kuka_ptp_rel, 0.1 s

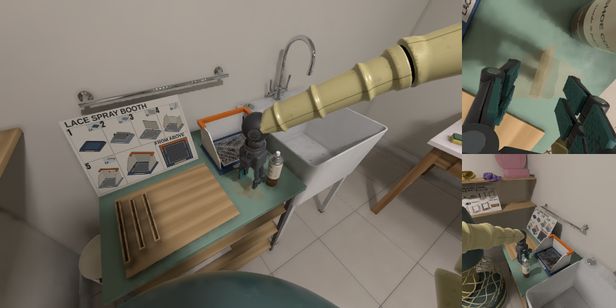R joints 128 26 49 124 -70 -55 118, 574 -36 73, 1 0 -100, -62 -79 -1, 55. Torso joints 525. Base. Camera 133 5 599, 73 5 -68, 7 -100 0

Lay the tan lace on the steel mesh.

PTP_REL {A1 -0.11, A2 0.05, A3 -0.16, A4 0.33, A5 -0.49, A6 0.24, A7 0.43}
SET_torso({t1 0.9})
